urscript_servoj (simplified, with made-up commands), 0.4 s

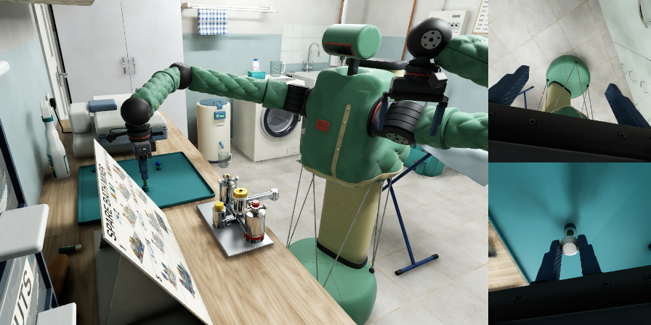R joints 105 45 -104 94 -80 86 -116, 842 -261 931, 0 0 -100, -30 -95 0, 24. L joints 131 78 -90 136 -54 110 -85, 416 361 1157, -1 0 -100, 50 -86 0, 110. Torso joints 528. Base. Camera 1226 622 1384, -63 -66 -41, -73 68 2
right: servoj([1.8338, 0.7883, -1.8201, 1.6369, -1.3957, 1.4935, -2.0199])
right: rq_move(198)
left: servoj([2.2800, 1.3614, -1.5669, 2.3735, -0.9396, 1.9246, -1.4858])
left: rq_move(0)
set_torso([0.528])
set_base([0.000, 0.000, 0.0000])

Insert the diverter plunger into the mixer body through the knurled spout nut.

right: servoj([1.9002, 0.7378, -1.7859, 1.6581, -1.3340, 1.5560, -1.9467])
right: rq_move(255)
set_base([0.000, 0.000, -0.0002])
